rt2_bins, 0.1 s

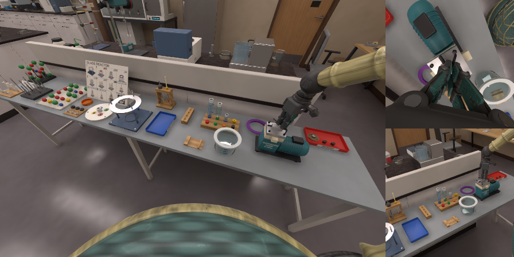R 635 -450 207, 6 3 -100, -37 93 1, 4. Base. Head 0 46. Camera 130 -1 692, 70 0 -72, 0 -100 0

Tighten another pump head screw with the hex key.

0 128 122 128 128 128 86 255 128 128 128 128 128
